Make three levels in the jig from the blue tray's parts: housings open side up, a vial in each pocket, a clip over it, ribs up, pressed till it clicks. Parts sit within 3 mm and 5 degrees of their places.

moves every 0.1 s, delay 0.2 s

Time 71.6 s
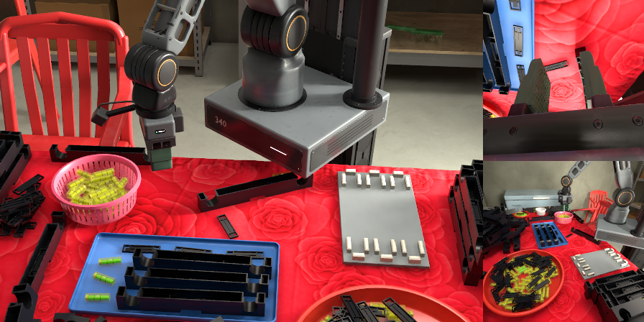C536 R464682494500600500478500598035e498574546

R526517455500512500500
R524520458499512500500
R520523464499512499500
R516525472499512499500
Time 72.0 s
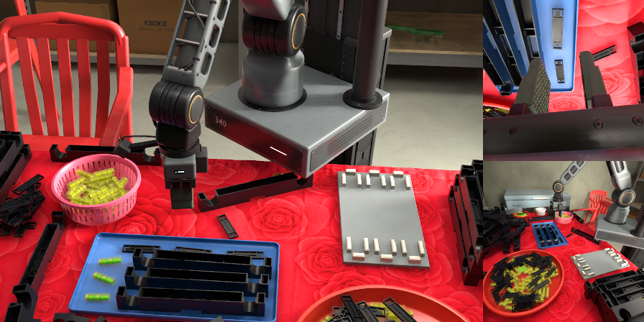C536 R475689475499600501497499600035e499581531

R509521483499509500500
R504514493499506500500
R501507498
hold
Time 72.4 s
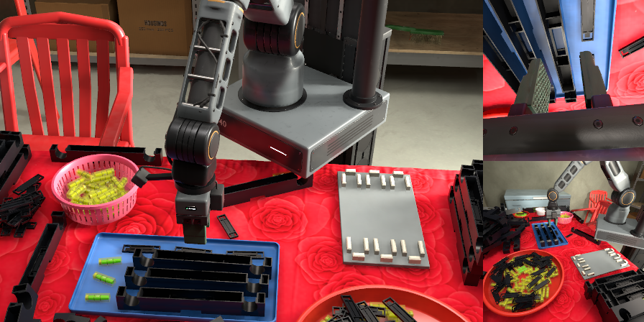C536 R480698467500600500511500599035e499587523

hold
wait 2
R501500499
R502502498
R503509497500499500500
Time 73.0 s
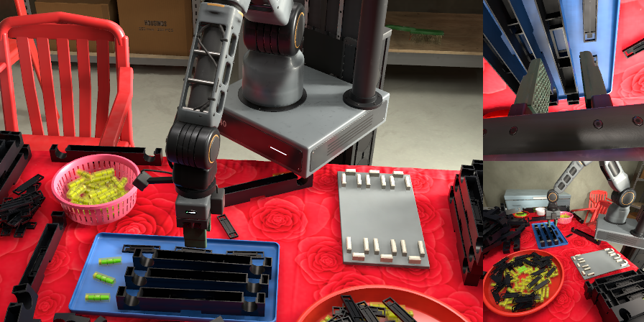C536 R480698466500600500511500599035e499588523

R502517497
R502523498500499500500
R502526499
R501523499
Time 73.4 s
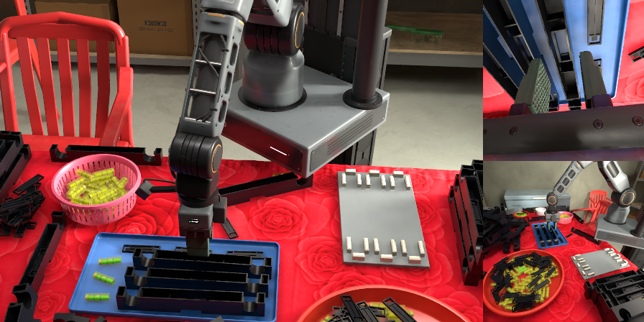C536 R481705465500600500510500600035e499592519

R500517499
R500511500
R500506500
hold
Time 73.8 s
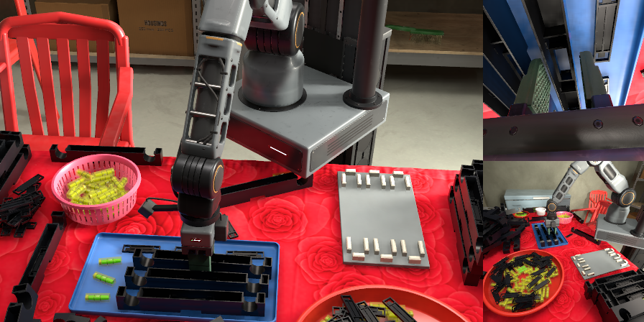C536 R481713465500600500510500600035e498597515

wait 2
R500500501500500500465
hold
R500500500
hold
